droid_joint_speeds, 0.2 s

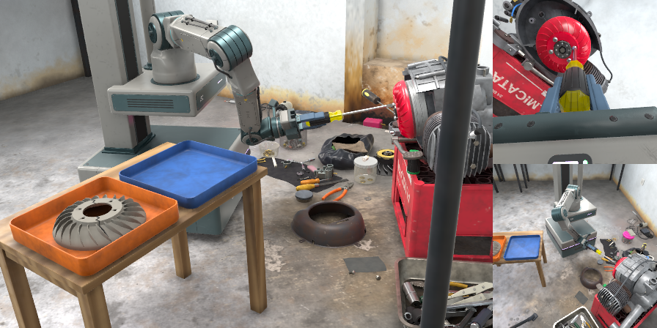R joints 45 85 22 122 -52 -100 -86, 555 -59 392, 97 13 18, -6 -64 77, 31. Torso joints 108. Base. Camera 746 -1589 952, -25 87 -42, 97 25 -6

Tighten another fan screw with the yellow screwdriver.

[-0.01, 0.01, 0.00, 0.00, 0.01, -0.01, -0.02, 0.81, 0.000, 0.000, 0.000, 0.00]
